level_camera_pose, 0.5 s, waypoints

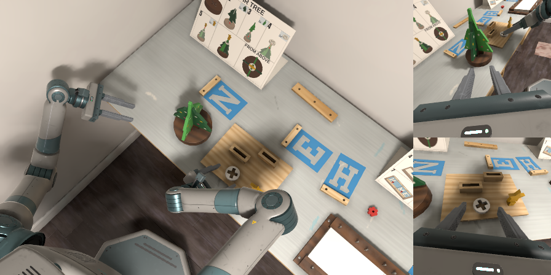R 58 1325 311, 63 64 44, 58 0 -81, 86. L -293 1220 531, 82 57 -4, -6 0 -100, 42. Base. Camera 1392, -1 94 33, 100 1 0
R515831328563564544558500419086 L427805383582557496494500400042 B500500500

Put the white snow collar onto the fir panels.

R523840334
